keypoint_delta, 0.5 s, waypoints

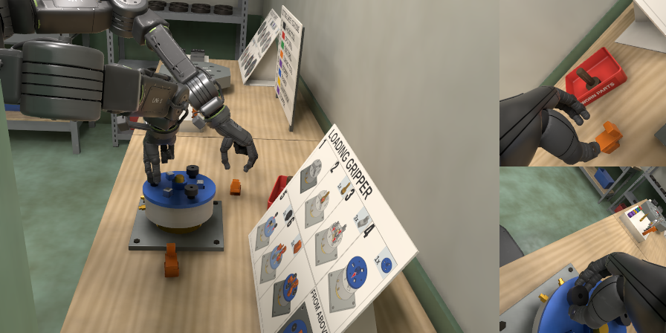R -165 467 910, 6 98 -17, -31 18 93, 22, tips 11 23 104, 20 58 105, 5 57 104, -8 33 53, -17 33 48. L 5 512 1076, 0 100 1, -100 0 2, 32, tips 13 -17 104, 20 -61 105, 6 -62 105, -8 -34 56, -18 -33 50. Base. Camera 1447, 3 43 90, 100 -7 0

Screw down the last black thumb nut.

R523499494421504536487498492t503512497i499494499m500495499r500500497l500501497 L500500501496501500505501500t500500500m500500500r500501499l501500500 B500500500
